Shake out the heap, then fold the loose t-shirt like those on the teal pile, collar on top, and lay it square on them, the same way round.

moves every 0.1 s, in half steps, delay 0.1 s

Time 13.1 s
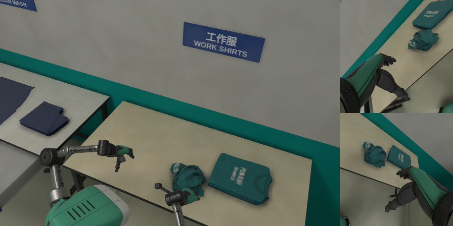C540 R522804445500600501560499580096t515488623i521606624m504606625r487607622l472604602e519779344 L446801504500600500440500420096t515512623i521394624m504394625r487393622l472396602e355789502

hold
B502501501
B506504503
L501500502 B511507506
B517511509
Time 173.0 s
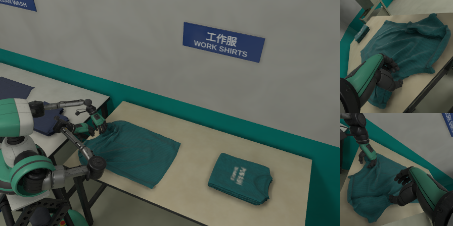C540 R377825577513598511576483563047t515516624i521578625m504578626r487578622l472580609e409801496 L380868632500600500429500570029t515476624i521433625m504432625r487430622l473428609e292805616

Lt500499500m500499500
hold
hold
L493506498495500495500
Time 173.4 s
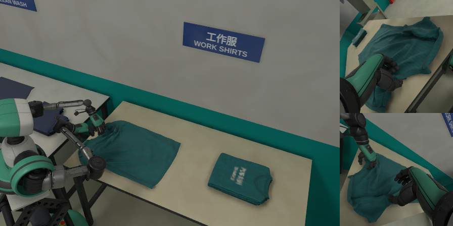C540 R377825577513598511576483563047t515516624i521578625m504578626r487578622l472580609e409801496 L379868630500600500432500573030t515476624i521431625m504431625r487430622l473428609e291805616

L487512497489502491500
L483516498486504487500
L484516496486504487500
L484516496486502487500
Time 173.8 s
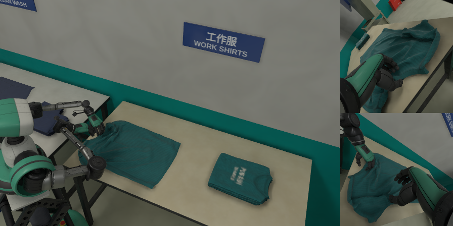C540 R377825577513598511576482563047t515516624i521578625m504578626r487578622l472580609e409801496 L377871629507599492434511574031t515476624i521431625m504430625r487430622l473428609e289806615

L487516497486502487500
L491518498489504491500
L497522497492504494500
L500522500495502495500
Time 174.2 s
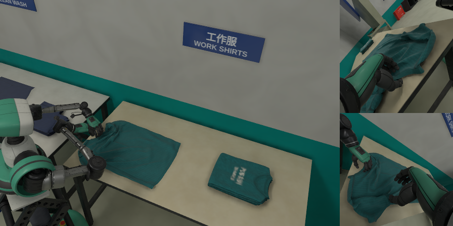C540 R377825577513598511576482563047t515516624i521578625m504578626r487578622l472580609e409801496 L375875628515597483437522574031t515476624i521431625m504430625r487430622l473428609e288810614

L500520500495502497500
L500512500
hold
L499504498500500500500
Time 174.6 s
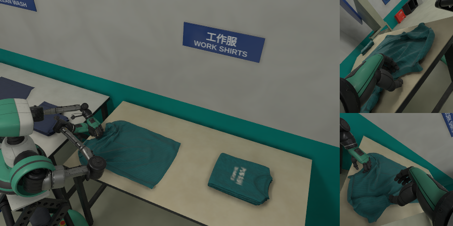C540 R377824577513598511576482563047t515516624i521578625m504578626r487578622l472580609e409801496 L375877628517597480438526574030t516476624i521431625m504430625r487430622l473428609e291812612

hold
Lt499498500i500502500m500502500r500503500l500502500
Lt500496500i500504500m500504500r500505500l500504500
L501506498i500504500m500505500r500505500l500505500
R500498500 Lt500497500i500504500m500505500r500505500l500505500
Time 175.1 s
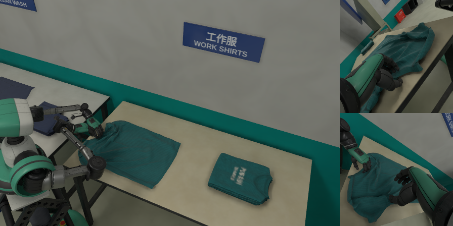C540 R377825577513598511576482563047t515516624i521578625m504578626r487578622l472580609e409801496 L375877628517597481438526574025t515473624i521433625m504433625r487433622l473430609e291812612

Lt500497500i500504500m500505500r500505500l500505500
L499504498i500504500m500505500r500505500l500506500
Lt500497500i500505500m500505500r500505500l500506500
Lt500497500i500505500m500505500r500505500l500506500
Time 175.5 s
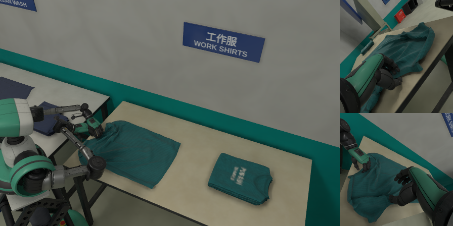C540 R377824577513598511576482563047t515516624i521578625m504578626r487578622l472580609e409801496 L375878628517597481438526574017t515470624i521438625m504439625r487440622l472437610e291812612

Lt500497500i500505500m500505500r500506500l500506500
R500500500 Lt500497500i500505500m500505500r500506500l500506500
Lt500497500i500505500m500505500r500506500l500506500
Lt500496500i500505500m500505500r500506500l500506500
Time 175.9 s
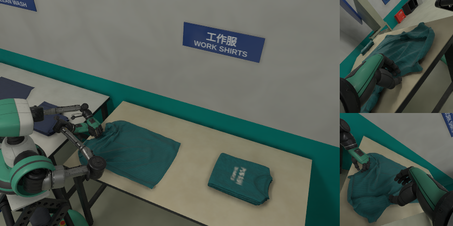C540 R377824577513598511576482563047t515516624i521578625m504578626r487578622l472580609e409801496 L375878628517597480438526574007t515467624i521444625m504446625r487447622l472445610e291812612

Li500505500m500505500r500506500l500505500
Lt500496500i500505499m500505500
Lt499496501i500506499m500505500
Lt499496500
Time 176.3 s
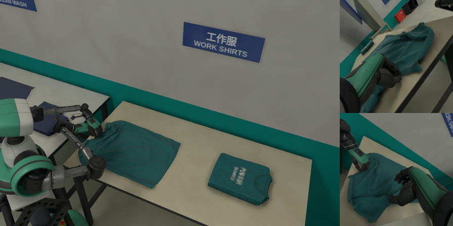C540 R377824577513598511576482563047t515516624i521578625m504578626r487578622l472580609e409801496 L375878628517597480438526574000t515463624i521450625m504451626r487453622l472451610e291812612

Lt500495500
Lt500493499
hold
Lt500493499
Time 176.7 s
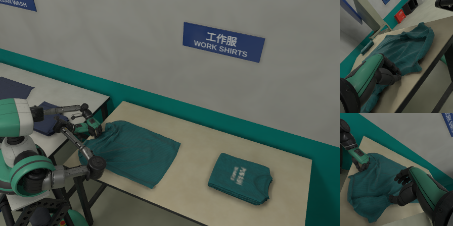C540 R377824577513598511576482563047t515516624i521578625m504578626r487578622l472580609e409801496 L375878628517597480438526574000t515460625i521450625m504453626r487453622l472451610e291812612

Lt500493499i500502499
Lt502482493i499509497m501505497
Lt504467483i497518492m501509494
Lt506459473i496525487m501512492
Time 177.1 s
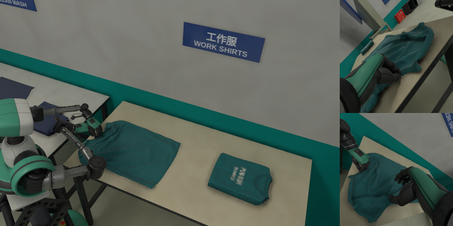C540 R377824577513598511576482563047t515516624i521578625m504578626r487578622l472580609e409801496 L375878628517597480438526574000t515456625i522449626m504454625r487453622l472451610e291812612

Lt506462475
hold
L500500500t506465477
hold
L502502499
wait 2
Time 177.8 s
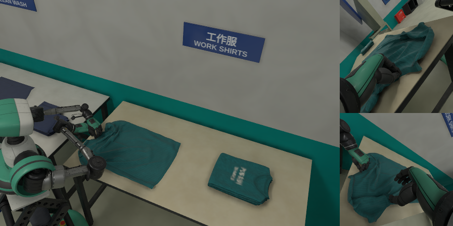C540 R377824577513598511576482563047t515516624i521578625m504578626r487578622l472580609e409801496 L375878628517597480438526574000t515452623i522449626m505455625r487453622l472451610e291812612

L499502498
hold
hold
L501504498
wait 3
L503498497503502503500t505469480i496522489m500507495r500498500l500499500
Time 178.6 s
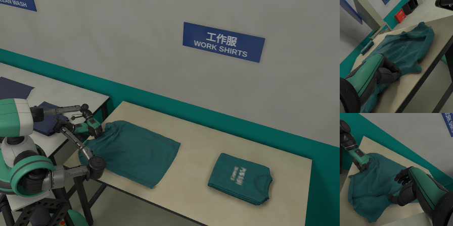C540 R377824577513598511576482563047t515516624i521578625m504578626r487578622l472580609e409801496 L375878628517597481438526574000t515452623i522449626m505455624r487453622l472451610e291812612

L504494493506502507500t503488493i498508496m500496499r500492500l499493500
L508492492508502506500t500512500i500490500m500484500r500480502l499481501
L508488492508500506500t499521502i499486499m498478503r499479502l500482500
L506486492508500506500i499487500m499483502r500488499e496484509
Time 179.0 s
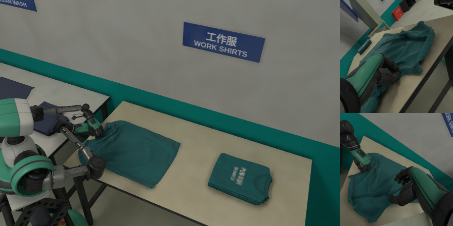C540 R377824577513598511576483563047t515516624i521578625m504578626r487578622l472580609e409801496 L376877627513598485438520576000t516455622i522444626m505446624r487440623l471438611e291811613

L506488492510502508500i499492500l501496499
L508496492510502508500
L508504492510502508500
L508508492511502509500
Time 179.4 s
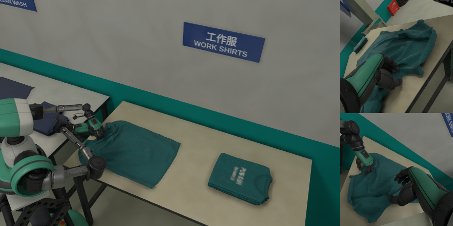C540 R377824577513598511576482563047t515516624i521578625m504578626r487578622l472580609e409801496 L378876625507599492438511577025t515473624i521433626m504434625r487433622l472431609e290809614

L508508492511502509500
L504508493
L501508498
L500508500
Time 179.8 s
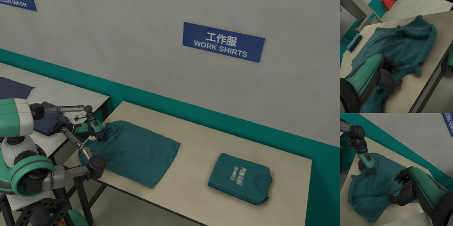C540 R377824577513598511576483563047t515516624i521578625m504578626r487578622l472580609e409801496 L379878624502600497438503578025t515473624i521433626m504434625r487433622l472431609e292808614

L500510500
L500512500
L500514500m499499501
L498516501
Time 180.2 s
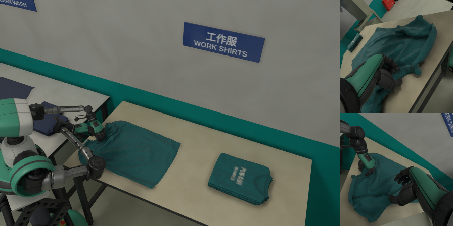C540 R376824577513598512576482563047t515516624i521578625m504578626r487578622l472580609e409801496 L379878624503600497438504578024t515473624i521434625m504434625r487433622l472431609e293809614

hold
Lm500497501
hold
L499510502t500503500i499496501m500494501r500498500l500497500
L499490502t500509500i499489501m500488501r500493500l500492500
L498464501i499488500m500487500
L498442501t500505500
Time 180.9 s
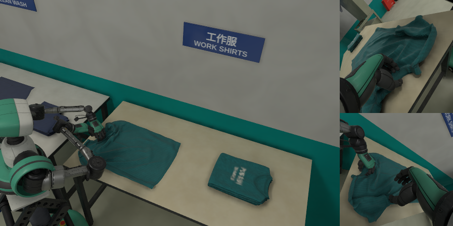C540 R377824577513598511576482563047t515516624i521578625m504578626r487578622l472580609e409801496 L378878624503600497438504578031t515476625i521430626m504430626r487430622l472428610e292809614

L496434501500498500500t500501500i501500500m500500499
L490430503499486498500i501503500m500504500
L488426508497472497500e447464512
L484426511496464495500
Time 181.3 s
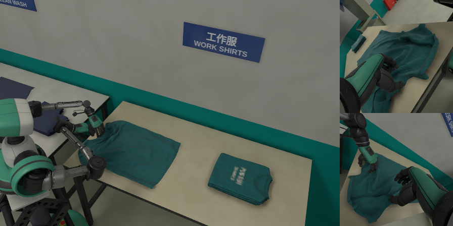C540 R377824577513598511576483563047t515516624i521578625m504578626r487578622l472580609e409801496 L378865624503600498435504576042t515481625i521424626m504424625r487426622l472423609e287804616

L484426511496462493500
L482426509496462493500
L484424509496464495500
L484426509496464495500
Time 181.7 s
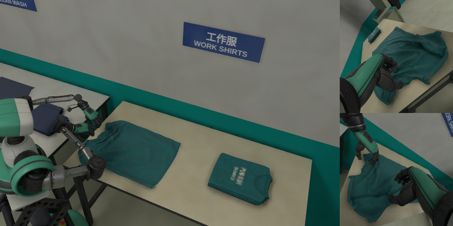C540 R377824577513598511576483563047t515516624i521578625m504578626r487578622l472580609e409801496 L374849627508600497417509555041t515481625i521426625m504426625r487426622l472423609e273796618

L484426509496464495500
L484426509496464493500
L484426509496464493500
L484426509496462495500
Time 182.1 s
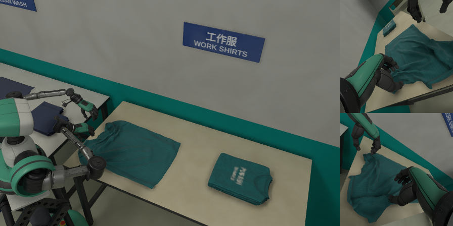C540 R377824577513598511576483563047t515516624i521578625m504578626r487578622l472580609e409801496 L371833629513599497406514531041t515481625i521426625m504426625r487426622l472423609e263787616

L484430509496464495500
L491456505497478497500
L497484503
hold
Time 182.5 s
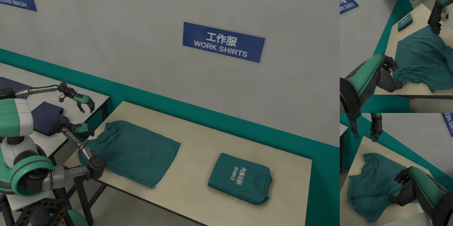C540 R377824577513598511576482563047t515516624i521578625m504578626r487578622l472580609e409801496 L368820630518598499402518508041t515481625i521426625m504426625r487426622l472423609e255780614

hold
hold
B500497503
B501491509
